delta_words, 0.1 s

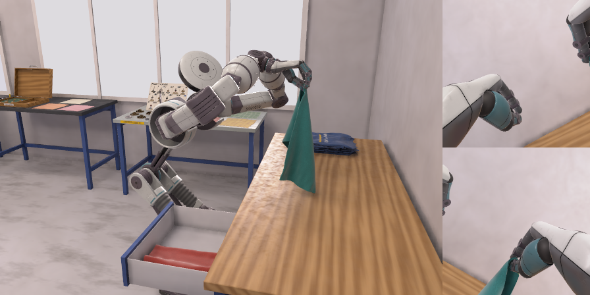R 379 252 1681, 59 79 -17, 76 -62 -21, 0, tips 22 47 154, 30 67 156, 5 64 154. L 438 272 1909, 60 78 -17, -76 62 19, 0, tips 21 -48 153, 30 -67 155, 6 -67 154. Base. Camera 1587, 0 31 95, 100 0 0

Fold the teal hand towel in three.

R right 10 up 6 near 2 cw 2t504538483i499472487m501489494 L right 1 down 3 tipnear 3 ccw 1 tipleft 1 open 58t501533501i500470501m500469501 B500500500
